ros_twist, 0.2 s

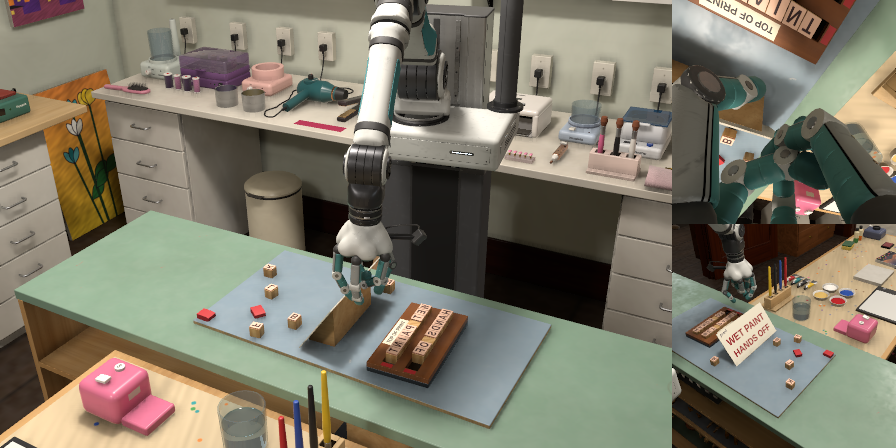R 660 67 150, 7 -3 -100, 84 -54 8, 31, tips 0 -37 147, -14 4 118, 10 13 147, -10 13 147, 20 7 91. Base. Camera 1795 496 927, -82 -34 -46, -37 93 -4

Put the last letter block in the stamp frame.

twist: {linear: {x: 0.005, y: -0.167, z: 0.024}, angular: {x: 0.02, y: 0.04, z: 1.45}}
gripper: {position: 0.031}
thumb: {thumb_x: 0.000, thumb_y: 0.000, thumb_z: 0.000}
index: {index_x: 0.000, index_y: 0.000, index_z: 0.000}
middle: {middle_x: 0.000, middle_y: 0.000, middle_z: 0.000}
ring: {ring_x: 0.000, ring_y: 0.000, ring_z: 0.000}
little: {little_x: 0.000, little_y: 0.000, little_z: 0.000}
cmd_vel: {linear: {x: 0.000, y: 0.000}, angular: {z: 0.00}}
